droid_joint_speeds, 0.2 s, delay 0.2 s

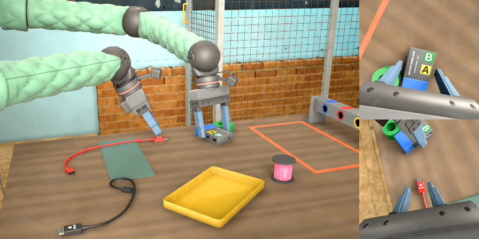R joints 79 27 -89 104 -124 69 -128, 806 82 40, 43 26 -87, 51 -86 0, 41. L joints 84 35 -92 81 83 -69 13, 955 153 24, 20 -14 -97, -57 -82 0, 79. Torso joints 640. Camera 1228 -875 403, -33 89 -31, 94 34 0

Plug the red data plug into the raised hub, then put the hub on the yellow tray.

[0.00, 0.00, 0.00, 0.00, 0.00, 0.00, 0.00, 0.63, 0.00, -0.01, 0.00, 0.08, -0.03, -0.01, 0.09, 0.28, 0.000]
